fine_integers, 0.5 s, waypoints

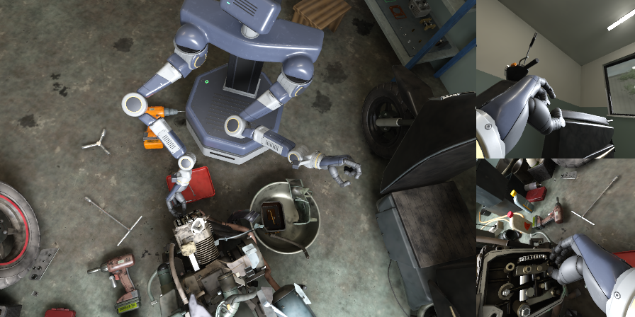R 639 -95 293, 69 58 -43, 34 -79 -51, 13, tips 15 31 124, 24 62 125, 6 57 123, -10 40 66, -21 39 60. L 453 483 677, 66 75 4, 41 -31 -86, 12, tips 18 -28 106, 17 -66 108, 6 -43 74, -10 -40 66, -22 -39 60. Base. Camera 881 62 1641, -38 1 -92, -24 97 11
63890,-9452,29307,-22208,-1074,-11208,1304,1521,3148,12398,2376,6168,12538,613,5734,12252,-960,4028,6570,-2111,3875,5956,45255,48349,67745,-16144,1475,-9899,1225,1785,-2751,10613,1745,-6649,10763,638,-4303,7360,-997,-4016,6584,-2151,-3893,5956,0,0,0

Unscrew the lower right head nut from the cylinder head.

64168,-9290,28996,-22201,-1067,-11199,1699,1506,3114,12427,2375,6168,12534,672,6481,12650,-966,4057,6520,-2082,3862,5961,45315,48355,67695,-16150,1481,-9893,1282,1778,-2747,10605,1740,-6655,10762,639,-4394,7304,-1002,-4007,6584,-2157,-3902,5999,2,-1,3
